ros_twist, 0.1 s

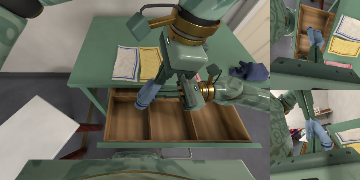R 371 -78 890, -1 100 -6, 100 1 -1, 2. L 374 -68 965, -1 13 -99, 100 0 -2, 3. Base. Head 0 60. Camera 212 0 1186, 50 0 -87, 0 -100 0

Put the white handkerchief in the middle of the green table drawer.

right_twist: {linear: {x: 0.000, y: 0.004, z: -0.002}, angular: {x: 0.00, y: 0.00, z: 0.00}}
right_gripper: {position: 0.000}
left_twist: {linear: {x: -0.004, y: -0.003, z: 0.001}, angular: {x: 0.01, y: -0.03, z: 0.01}}
left_gripper: {position: 0.002}
cmd_vel: {linear: {x: 0.000, y: 0.000}, angular: {z: 0.00}}
head: {pan: 0.00, tilt: 0.00}
